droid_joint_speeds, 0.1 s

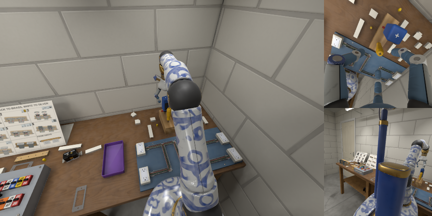R joints -2 35 -11 65 5 81 81, 602 -47 1144, -1 -2 -100, 2 -100 2, 70, tips 0 -42 146, 37 22 147, -37 22 147. Torso joints 593. Base. Camera 21 130 1624, 72 -18 -67, -25 -97 0

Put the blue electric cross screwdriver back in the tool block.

[-0.07, -0.43, -0.02, 0.62, -0.06, -0.19, 0.00, 0.51, 0.000, 0.000, 0.000, 0.000, 0.000, 0.000, 0.000, 0.000, 0.000, 0.000, 0.000, 0.000, 0.00]
